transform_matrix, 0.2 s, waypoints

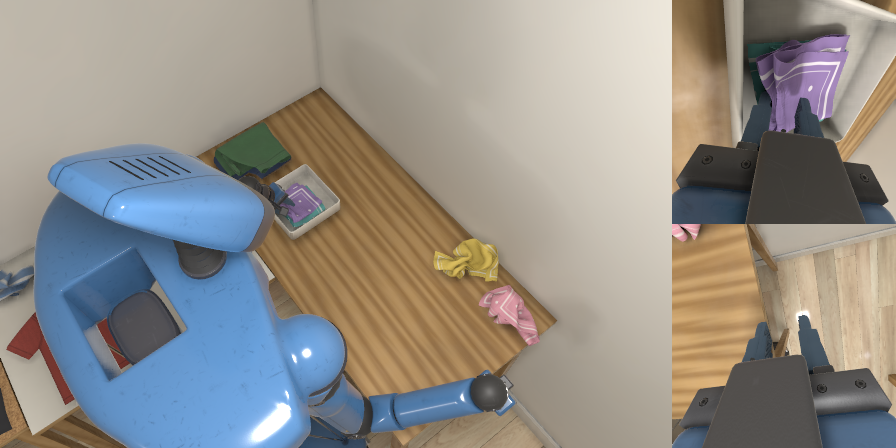R 460 -412 959, 38 2 -93, -2 -100 -3, 34. L 388 436 845, 47 0 -88, 88 0 47, 30. Base. Camera -26 -515 2378, 28 44 -85, 80 -60 -5
right matrix: 0.926 -0.024 0.377 0.460 -0.035 -0.999 0.021 -0.412 0.376 -0.033 -0.926 0.959; gripper: 0.034
left matrix: -0.003 0.882 0.472 0.388 1.000 0.001 0.004 0.436 0.002 0.472 -0.882 0.845; gripper: 0.030
base: 0.000 0.000 0.000

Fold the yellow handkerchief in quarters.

right matrix: 0.929 -0.023 0.368 0.460 -0.030 -0.999 0.014 -0.412 0.368 -0.024 -0.930 0.958
left matrix: -0.003 0.897 0.442 0.388 1.000 0.001 0.005 0.436 0.004 0.442 -0.897 0.846
base: 0.000 0.000 -0.001
